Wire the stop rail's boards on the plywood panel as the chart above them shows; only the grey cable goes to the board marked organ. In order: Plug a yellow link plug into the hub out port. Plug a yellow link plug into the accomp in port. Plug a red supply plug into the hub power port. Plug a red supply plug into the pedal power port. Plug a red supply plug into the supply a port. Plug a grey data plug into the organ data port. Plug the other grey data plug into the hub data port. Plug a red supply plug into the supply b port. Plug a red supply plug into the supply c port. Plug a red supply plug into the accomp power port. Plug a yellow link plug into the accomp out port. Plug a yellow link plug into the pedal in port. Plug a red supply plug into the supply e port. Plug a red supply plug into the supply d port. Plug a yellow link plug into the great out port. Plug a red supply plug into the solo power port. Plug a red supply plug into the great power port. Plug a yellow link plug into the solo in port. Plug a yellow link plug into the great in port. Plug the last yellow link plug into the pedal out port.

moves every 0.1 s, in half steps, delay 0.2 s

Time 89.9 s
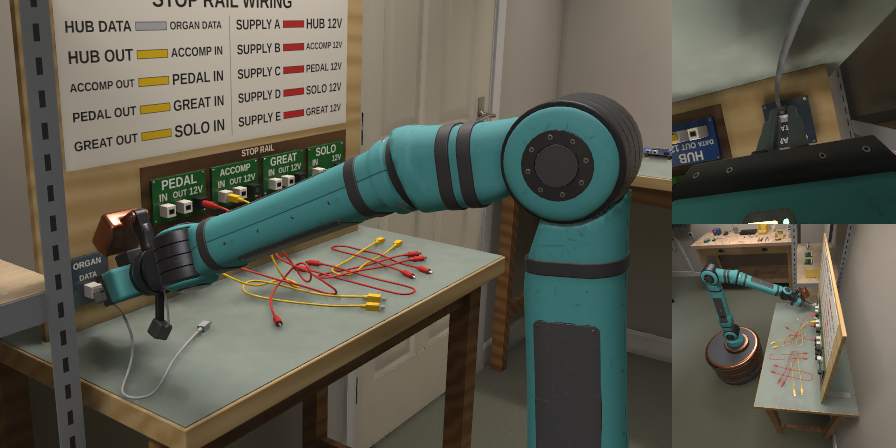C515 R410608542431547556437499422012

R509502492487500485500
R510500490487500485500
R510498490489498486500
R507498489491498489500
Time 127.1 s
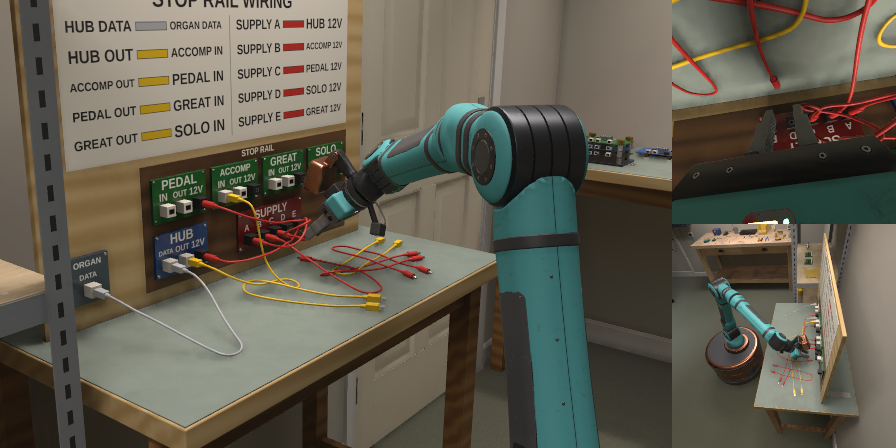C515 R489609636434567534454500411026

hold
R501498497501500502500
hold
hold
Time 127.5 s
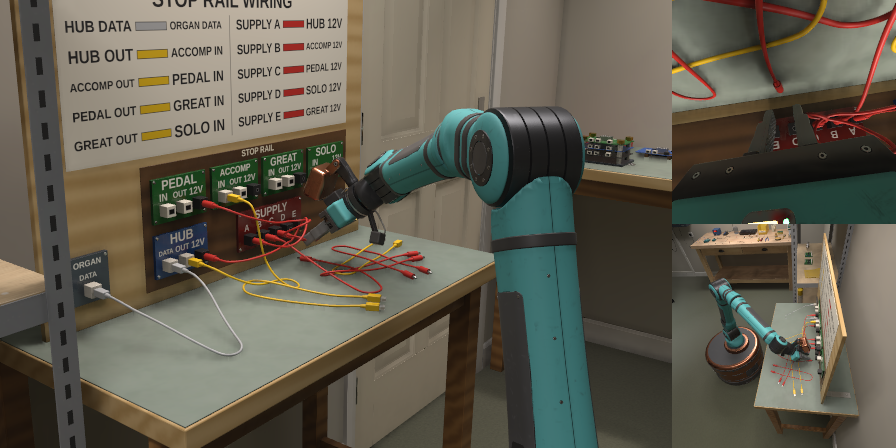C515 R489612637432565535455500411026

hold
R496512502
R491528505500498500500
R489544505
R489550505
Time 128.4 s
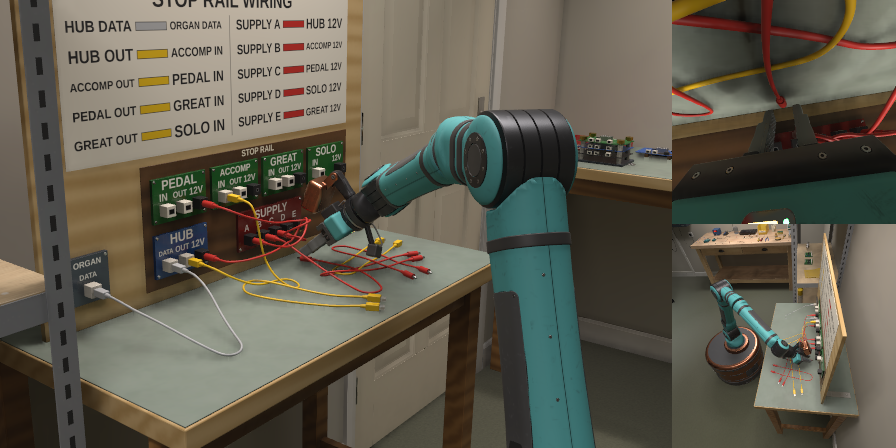C515 R487620638431564534456500410026

hold
hold
hold
R501496497500500500474
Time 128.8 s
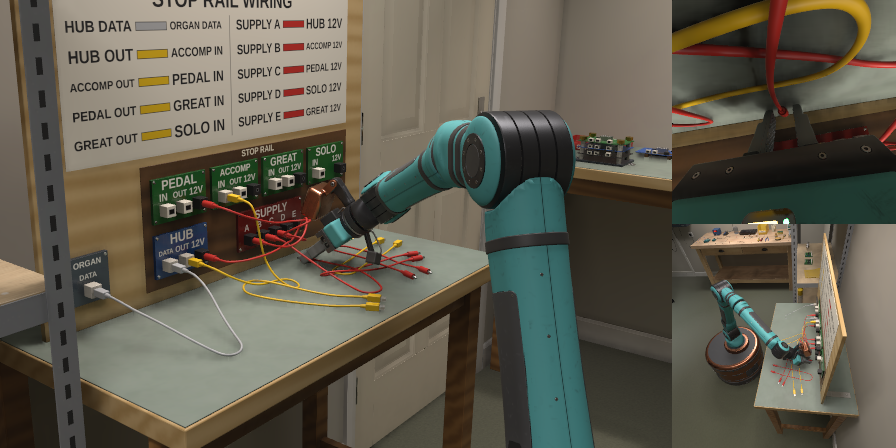C515 R487623638431564534456500410026

hold
hold
hold
R501494497
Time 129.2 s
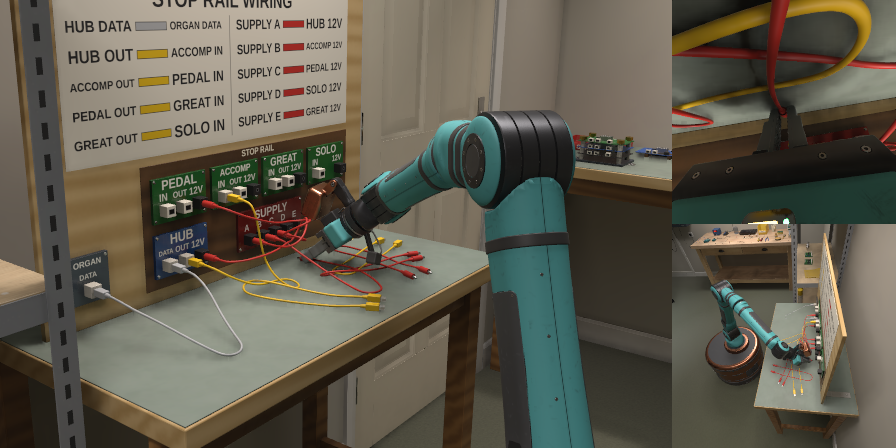C515 R487623638431564534456500410010

R503478496
R507458492
R527434478500502500500
R549418460500504500500
R570406443500506500500
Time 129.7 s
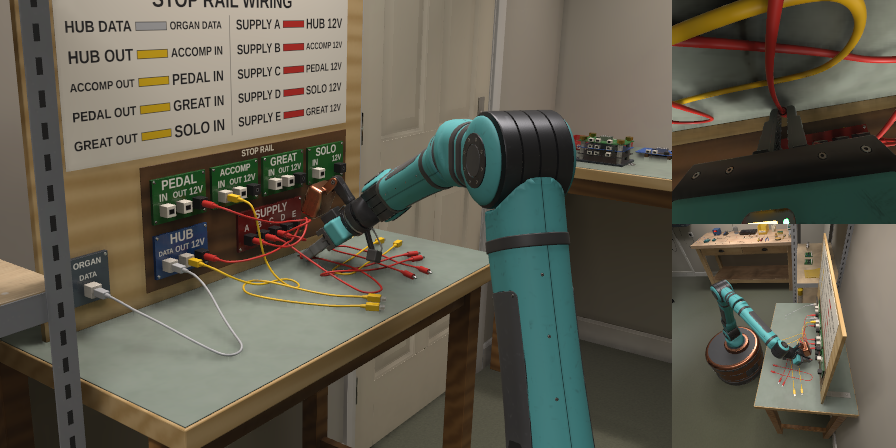C515 R487621638431564534456500410010

R577398434500510500500
R567386434500510500500
R549376435500512500500
R525370434500512500500
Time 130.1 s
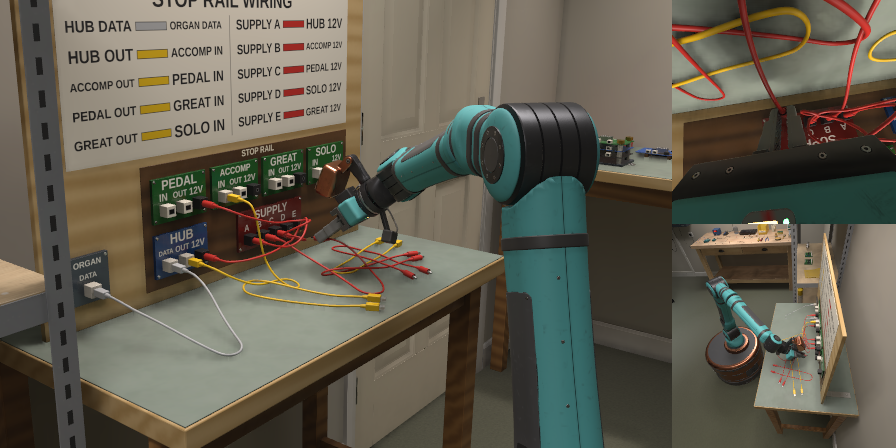C515 R496608631432564536453500412010

R500370431500512500500
R466384423502512499500
R435406421503512501500
R404440431501514502500
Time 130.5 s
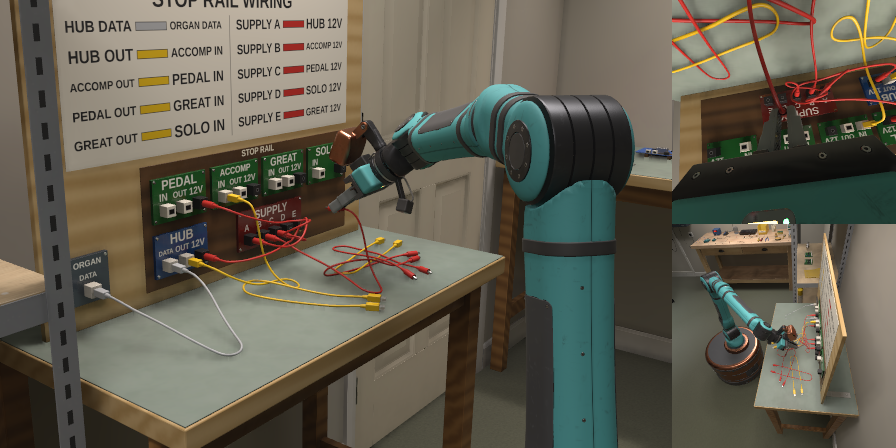C515 R501589622435564540448500415010

R385470449501512502500
R385500477501510502500
R397516500
R421520514501504502500
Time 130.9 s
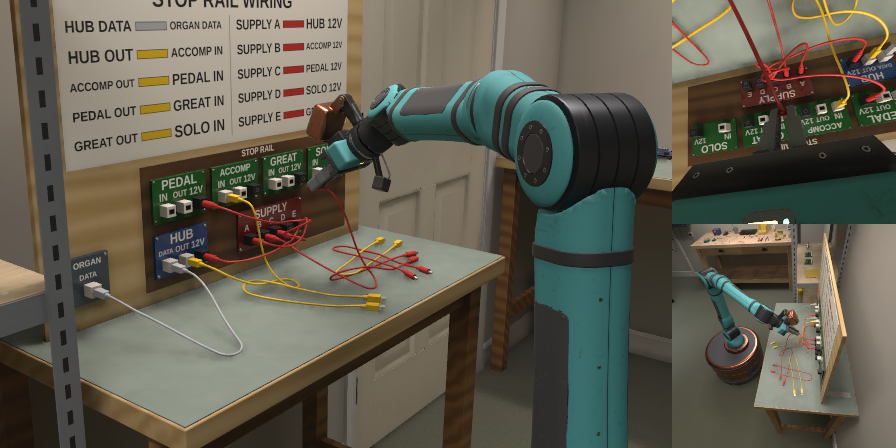C515 R489578611438564545442500419010

R444518515
R467512510
R484504505500500500500
hold
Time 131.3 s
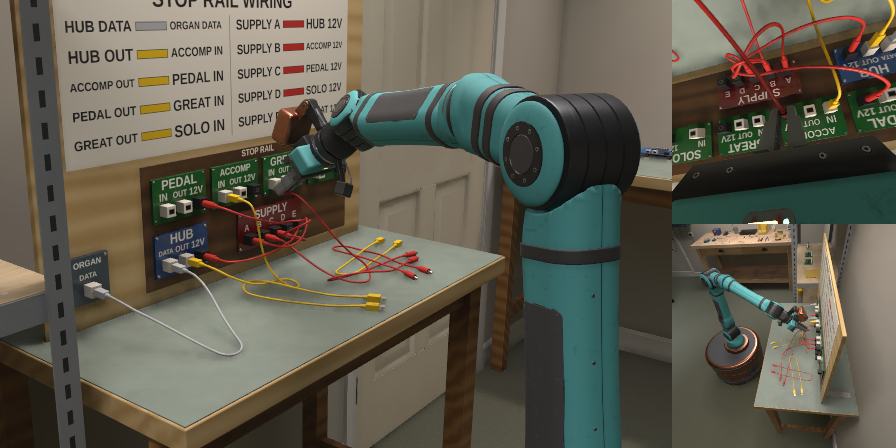C515 R475581612439564547439500420010

R498498497
hold
hold
hold
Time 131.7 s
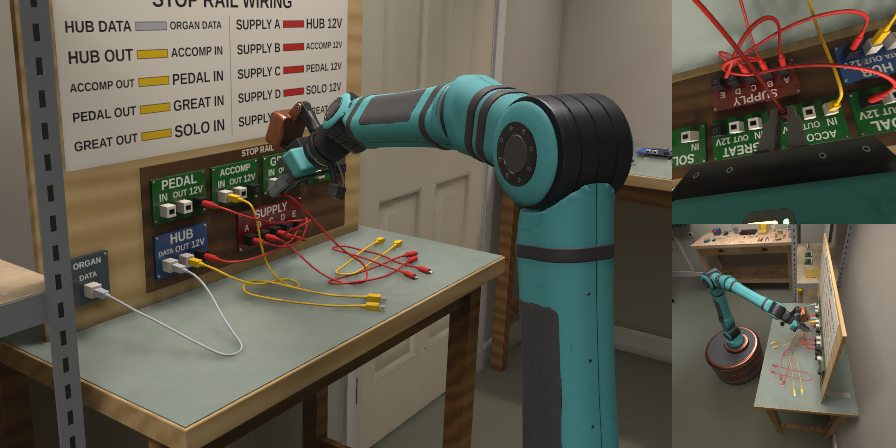C515 R473582613439564547439500420010

hold
R492496506500496500500
R481496515500494500500
R476498518
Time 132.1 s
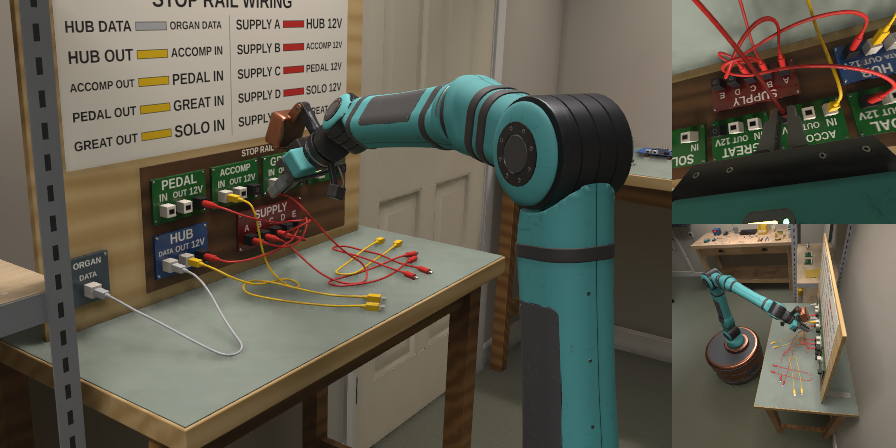C515 R473582613439564547439500420010

R478498517
R483496510
R486494508
R487496507
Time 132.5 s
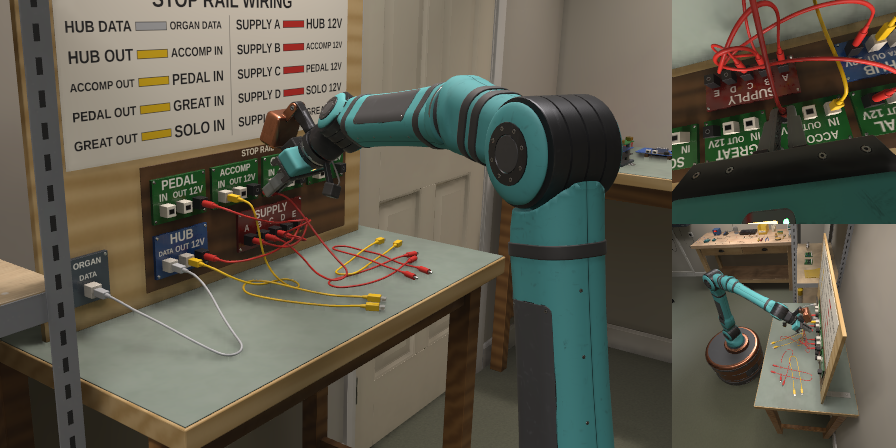C515 R470582616438564545441500419010

R489498508
R489498508
R489498508501500502500
R486498508502500503500
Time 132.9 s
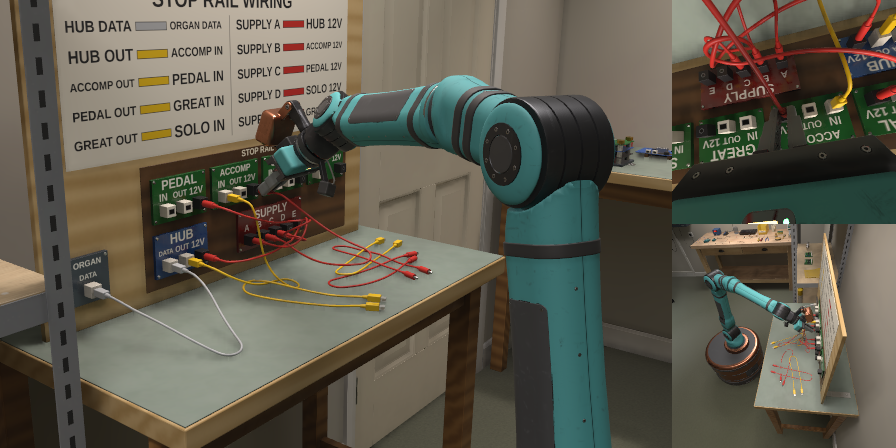C515 R468582617438564545442500419010

R484498509
R484500509
R484500509504500505500
hold
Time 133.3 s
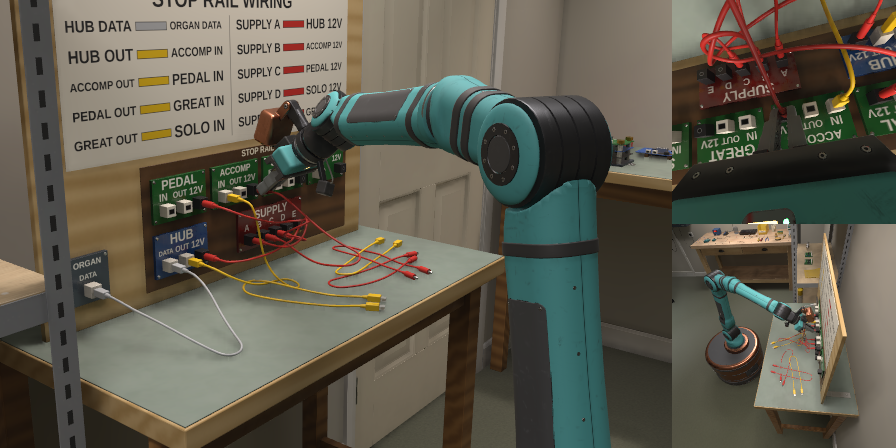C515 R467582618438564545442500419010

hold
R496498501501500502500
R502498496500500500500
R504496495
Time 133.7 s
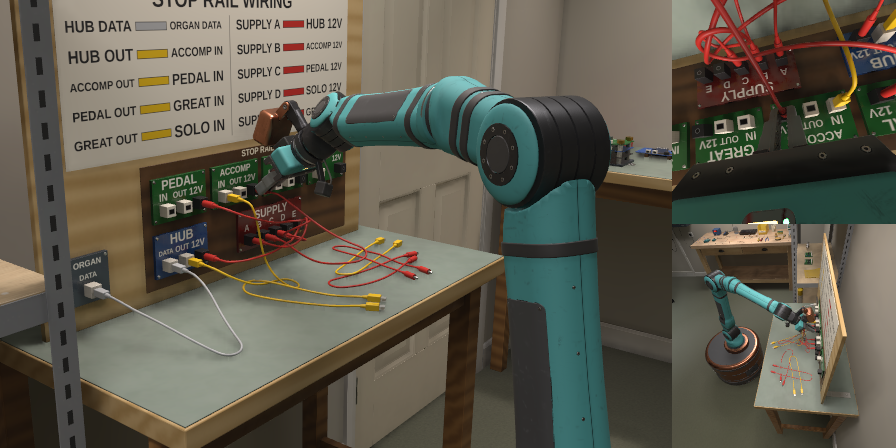C515 R466582618437563545442500419010

hold
hold
hold
hold
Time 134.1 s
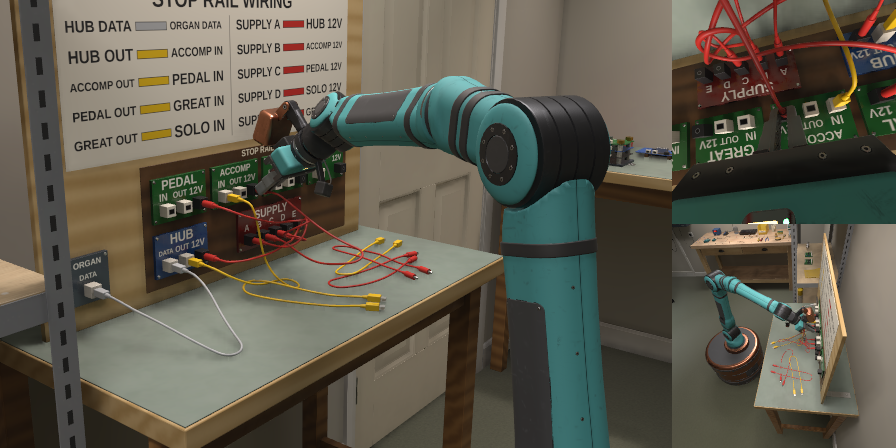C515 R466582618437563545442500419010

hold
hold
R502496496500500500522
hold
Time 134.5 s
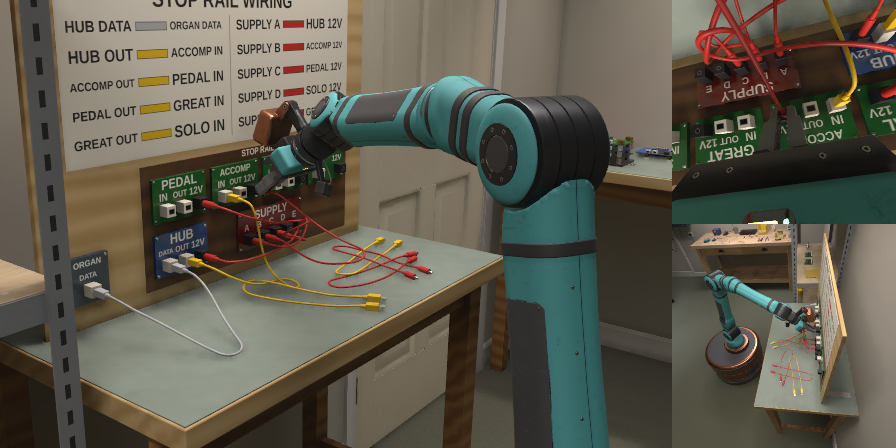C515 R466582618437563545442500419010

hold
hold
R505496494
R518486484
R533478474500506497500
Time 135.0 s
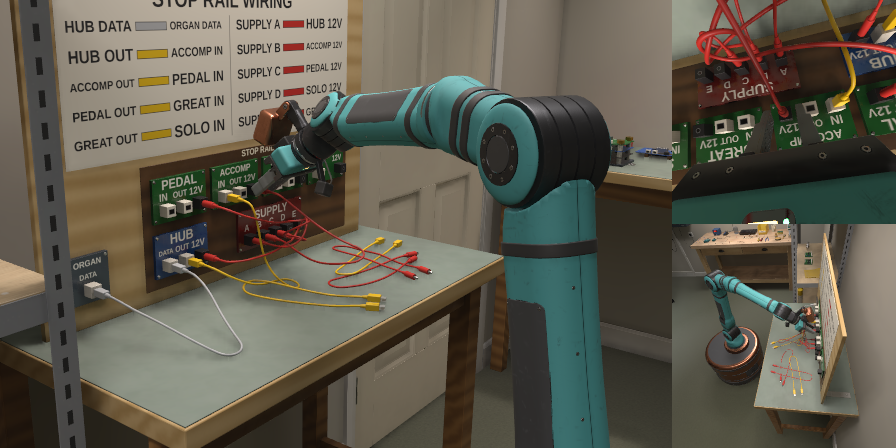C515 R467582618437563545441500419032

R545474467498518497500
R549476469498534497500
R548478471498544497500
R548482473497550497500
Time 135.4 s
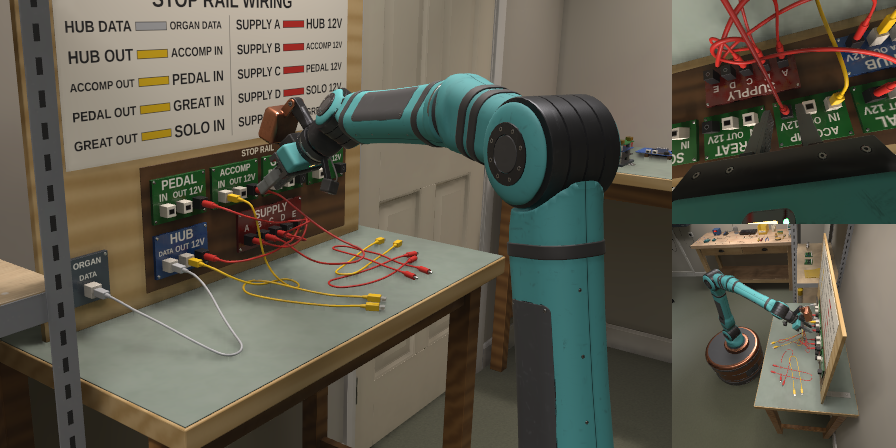C515 R470580615439564547439500421032

R547484474497552497500
R548488474496554496500
R548492475495554496500
R550496474495554497500
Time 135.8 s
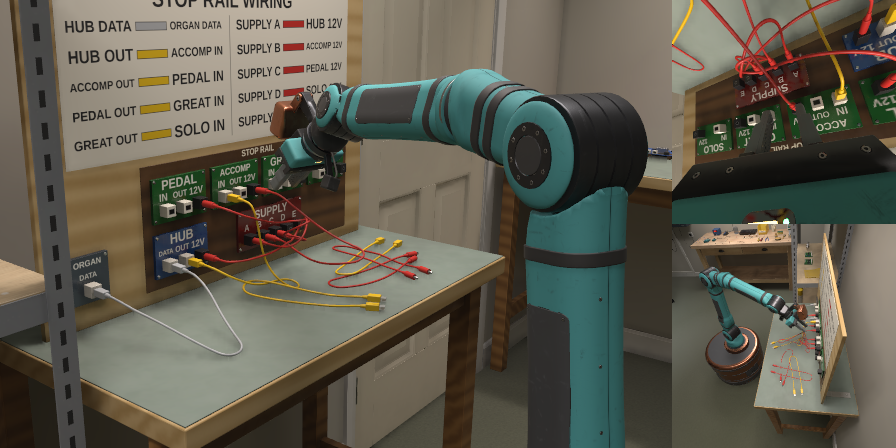C515 R478577611453566559422500437032

R548502473497554498500
R550506471496554498500
R548512472496554498500
R547514471494554498500
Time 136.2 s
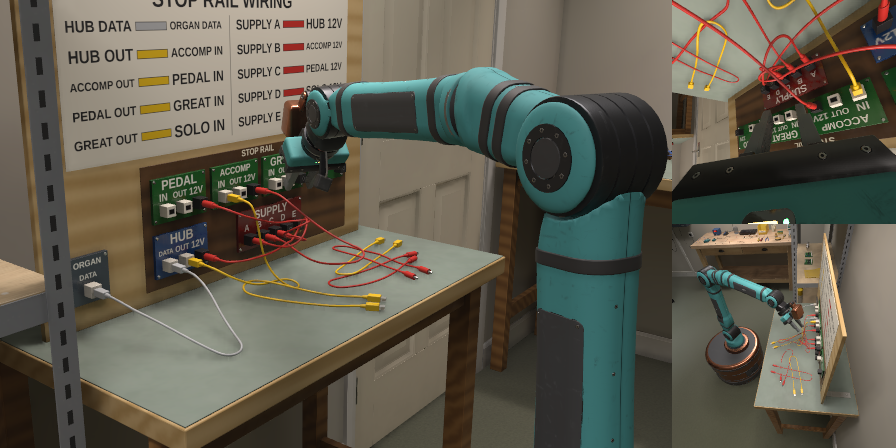C515 R485577608472568567408500462032

R546516473494554499500
R546518472494554499500
R545520471494554499500
R545522472496556500500
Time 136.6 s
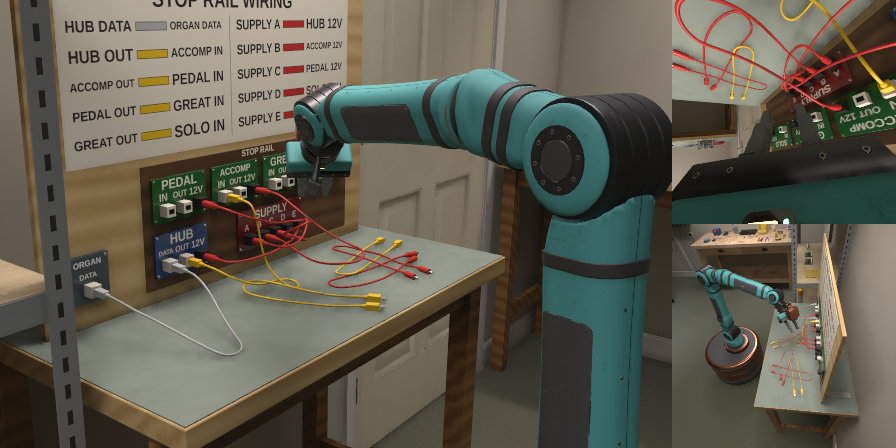C515 R492579604492571570401500489032

R543522470496554500500
R541524471496554500500
R541526470494554501500
R540526469494554501500
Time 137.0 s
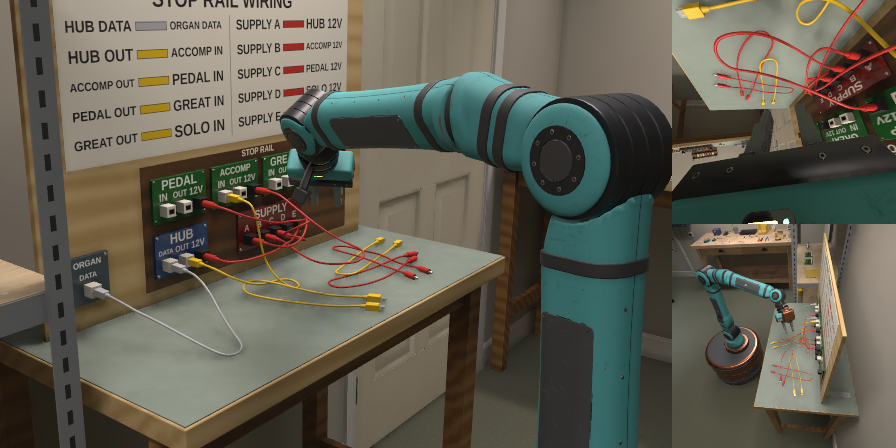C515 R499583600512573568402500518032

R540528470494554500500
R539528469494554502500
R538528469495554503500
R537526469495554503500
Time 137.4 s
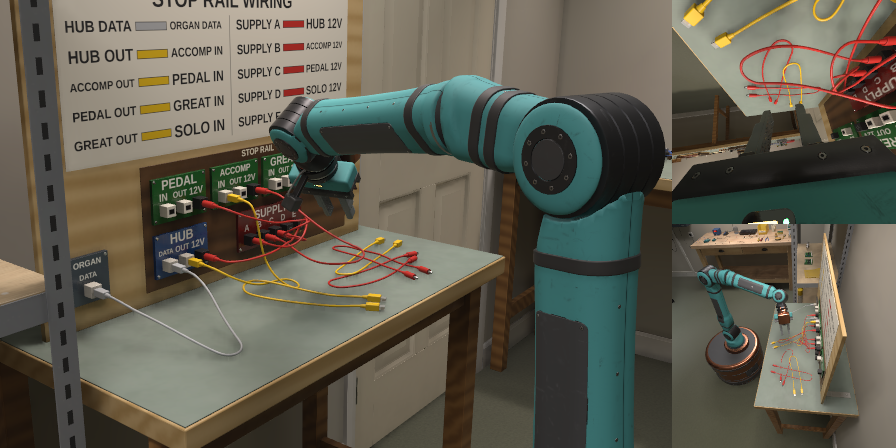C515 R505588595529575560411499545032

R537528469495554503500
R536528468495554504500
R536530469496554504500
R535530467496554504500
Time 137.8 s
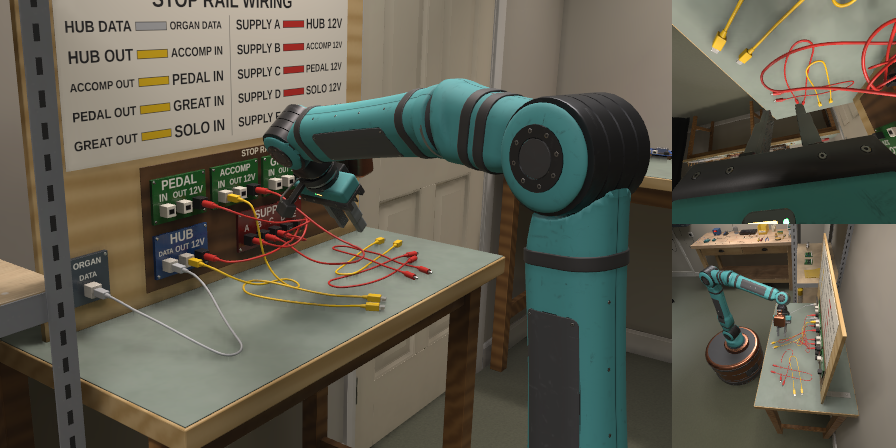C515 R511592591543577547427499568032

R533532468496554505500
R530540470496550502500
R527558474496540502500
R521572479497528501500
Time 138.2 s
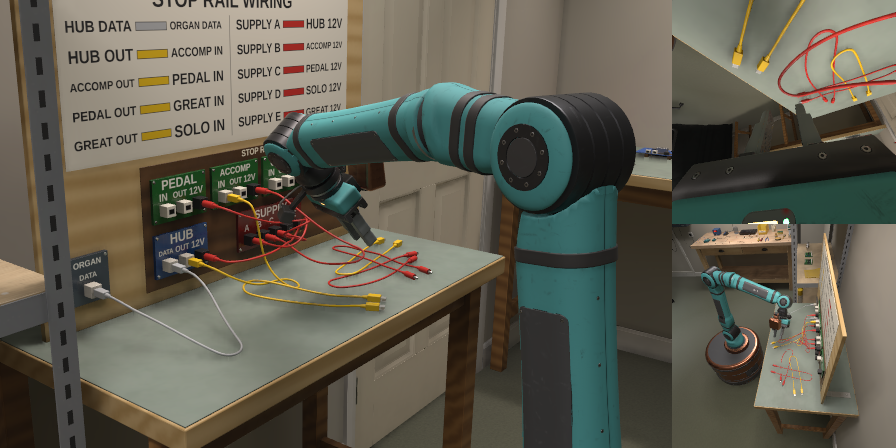C515 R516597587553579532449499586032

R515570485
R508560490
R504538495
R501520496
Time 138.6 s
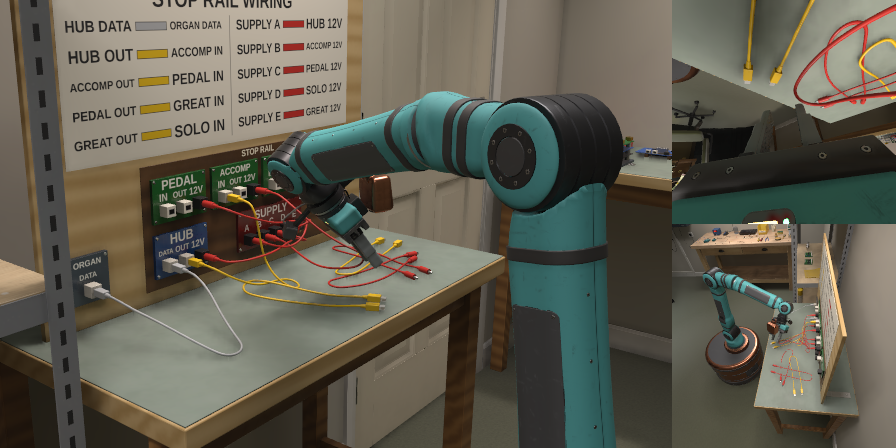C515 R520607584557580521466500594032

hold
hold
hold
R503512499500498500509
